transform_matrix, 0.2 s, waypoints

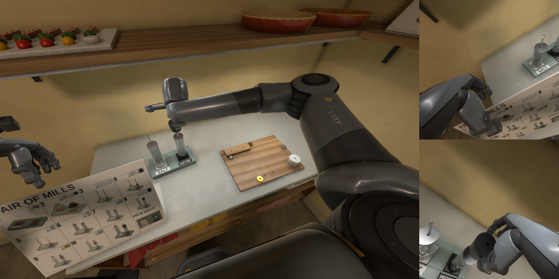R 629 -12 277, 0 0 -100, 100 2 0, 32, tips 17 13 124, 26 78 125, 6 45 64, -13 42 57. L 433 356 337, -34 -9 -94, -90 -26 35, 59, tips 17 -9 124, 27 -85 125, 6 -85 125, -16 -85 121. Base. Head -16 47. Camera 127 -22 679, 66 -19 -73, -28 -96 0
right matrix: -0.020 1.000 0.004 0.629 1.000 0.020 0.001 -0.012 0.001 0.004 -1.000 0.277; gripper: 0.032; thumb: 0.017 0.013 0.124; index: 0.026 0.078 0.125; middle: 0.006 0.045 0.064; ring: -0.013 0.042 0.057
left matrix: 0.274 -0.901 -0.337 0.433 -0.962 -0.260 -0.086 0.356 -0.010 0.348 -0.938 0.337; gripper: 0.059; thumb: 0.017 -0.009 0.124; index: 0.027 -0.085 0.125; middle: 0.006 -0.085 0.125; ring: -0.016 -0.085 0.121
base: 0.000 0.000 0.000
head: -0.280 0.820

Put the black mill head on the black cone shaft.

right matrix: -0.020 1.000 0.004 0.630 1.000 0.020 0.002 -0.011 0.002 0.004 -1.000 0.254; gripper: 0.016; thumb: 0.018 0.024 0.123; index: 0.025 0.067 0.124; middle: 0.006 0.044 0.064; ring: -0.013 0.041 0.057
left gripper: 0.060
